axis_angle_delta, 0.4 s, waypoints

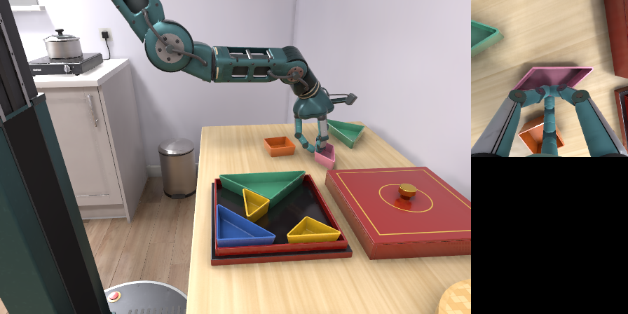R 597 94 893, 19 -7 -98, -76 -65 -10, 0, tips 0 -7 152, 6 4 151, -10 6 152. Base. Camera 326 -612 1239, 7 89 -46, 100 -8 -1

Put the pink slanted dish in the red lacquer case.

position: -1.1 -0.9 5.0; rotation: -0.12 0.30 -0.95 0.5; gripper: 0.2; thumb: 0.0 1.4 -0.8; index: -1.7 -1.0 -1.2; middle: 1.9 -1.1 -1.2
base: 0.0 0.0 0.1
